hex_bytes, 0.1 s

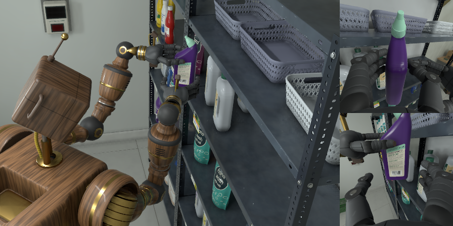R 68 817 1453, 20 0 98, 98 0 -20, 109, tips 0 -65 145, 23 62 147, 0 62 147, -23 62 147. L 72 752 1534, 98 0 -21, -21 0 -98, 41, tips 0 30 144, 23 -27 146, 0 -29 147, -23 -29 146. Camera 1094, 2 55 83, 100 -3 0

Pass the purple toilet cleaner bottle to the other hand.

8008008008008008002348008008008008008008008008008008008007FE809807800800800CAD800800800800800800800800800800800800
